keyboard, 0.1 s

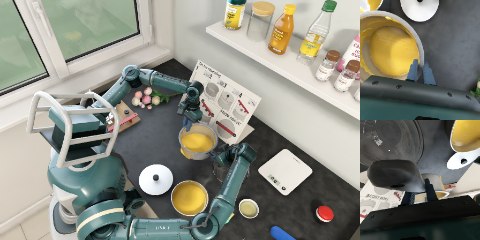R 164 927 618, -37 80 47, -79 -1 -61, 25. L 38 924 777, -16 97 -18, -64 4 77, 13. Base. Camera 1091, 1 75 67, 100 -1 0

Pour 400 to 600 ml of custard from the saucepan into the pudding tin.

R> a11 f5 w12 x25 L> a9 f4 w12 x13
